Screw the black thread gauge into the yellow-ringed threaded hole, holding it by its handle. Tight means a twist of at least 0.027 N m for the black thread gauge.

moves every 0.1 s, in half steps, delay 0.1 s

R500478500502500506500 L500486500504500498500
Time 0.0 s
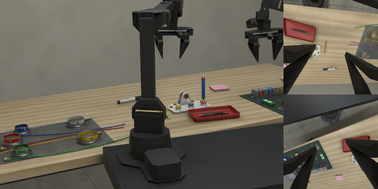C516 R609593678502600499403502475066 L522588682499600498403499476066

L510496507502510500500
L523512513500524502495
L545540523494546506500
L566568532488568507496
L580588537481584509500
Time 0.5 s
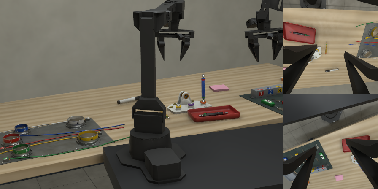C516 R609593678502600499403502475066 L524591683498600495401497486061

L584596539477590511496
L584598539477590511500
L584598539477590513497
L586598539477592511500
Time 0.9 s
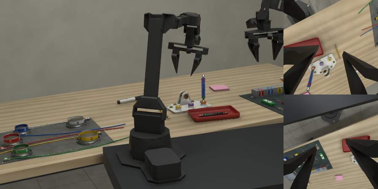C516 R608593678502600499403502475066 L535607689487598485406493534054

L590598542477592511497
L591600544477592511500
L591600546477590511500
L583588543479582511500
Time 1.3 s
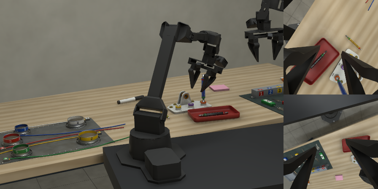C516 R608593678502600499403502475066 L550628695470593480440498580049

L568570536483568509500
L548540527492546505500
L529514520498526502497
L515494515502510498497
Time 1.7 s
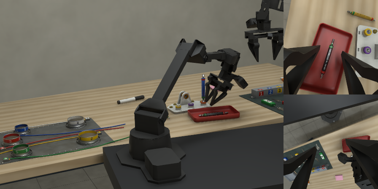C516 R608593678502600499403502475066 L559641699459590482471506595049

L507484510504504498500
hold
hold
L496490508508500497490
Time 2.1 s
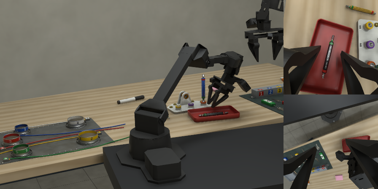C516 R608593678502600499403502475066 L560642700458589483475507596046

L487502509510498495483
L483514509
L483510511512496493500
L485512511510496495500
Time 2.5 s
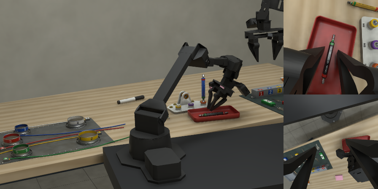C516 R608593678502600499403502475066 L559647700458589483475506597029

L489514509506498496500
L494504508
L498494508504498498472
hold
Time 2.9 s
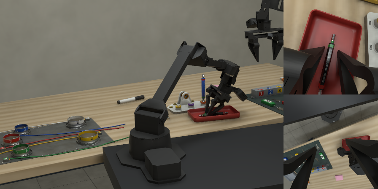C516 R608593678502600499403502475066 L557652700459590485474505597029

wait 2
L498488508
L501466510506498496500
L505442512508500495500
L509420511
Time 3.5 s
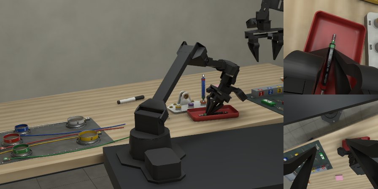C516 R608593678502600499403502475066 L557652700459590484474505596012

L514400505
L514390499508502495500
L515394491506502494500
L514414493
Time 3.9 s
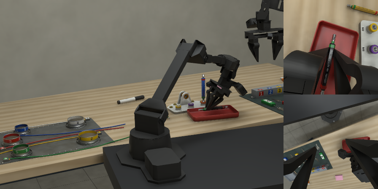C516 R608593678502600499403502475066 L557643698458589484474505596012

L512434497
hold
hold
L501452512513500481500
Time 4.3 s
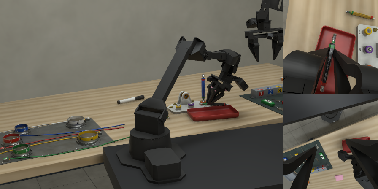C516 R608593678502600499403502475066 L558640697458589484474505596012

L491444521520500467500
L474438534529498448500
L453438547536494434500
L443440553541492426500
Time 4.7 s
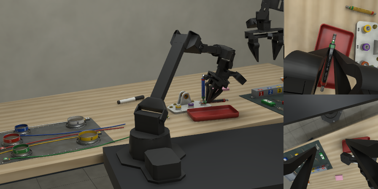C516 R608593678502600499403502475066 L557638699473596490475503597012

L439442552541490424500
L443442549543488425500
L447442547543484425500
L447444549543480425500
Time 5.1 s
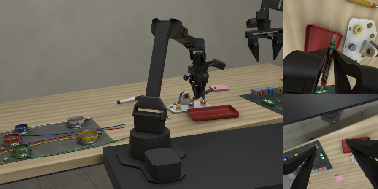C516 R608593678502600499403502475066 L546633707517598510470495595012

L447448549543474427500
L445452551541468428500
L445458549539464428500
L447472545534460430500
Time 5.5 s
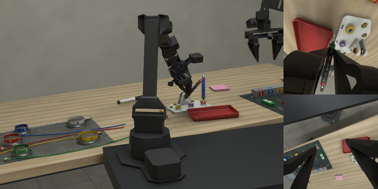C516 R608593678502600499403502475066 L539631712546584528459492591012

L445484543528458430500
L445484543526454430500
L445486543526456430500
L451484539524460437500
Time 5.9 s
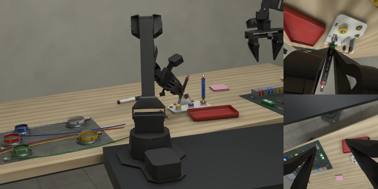C516 R608593678502600499403502475066 L530630719565554553438498578012

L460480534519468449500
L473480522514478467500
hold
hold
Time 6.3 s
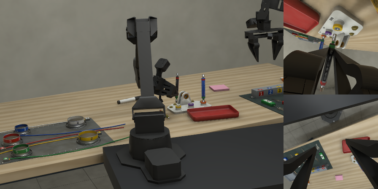C516 R608593678502600499403502475066 L525630722567536565429506570012

L496488504
L498490506
L503490514504500496500
L509490523506500494500
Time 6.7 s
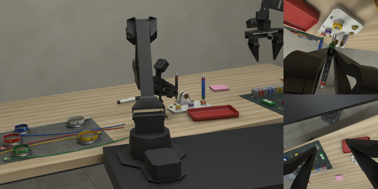C516 R608593678502600499403502475066 L525630722566535566428507569012

L512486527
L512484527508502495500
L513486521
L509492515
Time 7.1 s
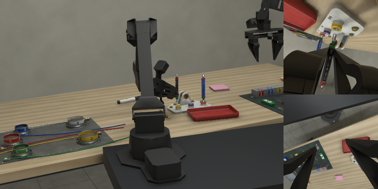C516 R608593678502600499403502475066 L526631724567533566428508569012

L505496512
L503496512
L501494512508510499500
L499490512508518499500
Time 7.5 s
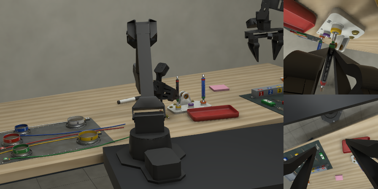C516 R608593678502600499403502475066 L526634725568533566428509569012

L497484512508530501500
L493482512506538500500
L496480508506546500500
L496482508506548500500
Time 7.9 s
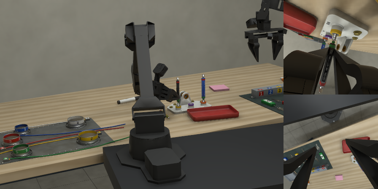C516 R608593678502600499403502475066 L527634725580531552444507582012

L496482506508550501500
L494482506506548500500
L494484506506542500500
L492480505506534502500
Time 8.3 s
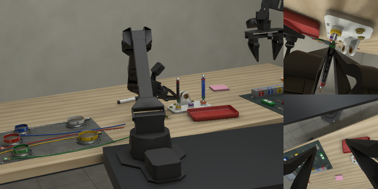C516 R608593678502600499403502475066 L528634725591531529468506595012

L492462507508522502500
L489444509510512503500
L489436511
L487432511
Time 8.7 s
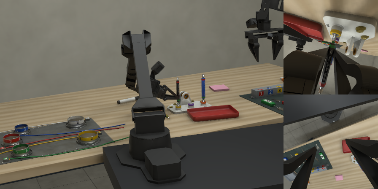C516 R608593678502600500403502475066 L528634724592533520477505597012

L487430511
hold
hold
L487430511512500495523
hold
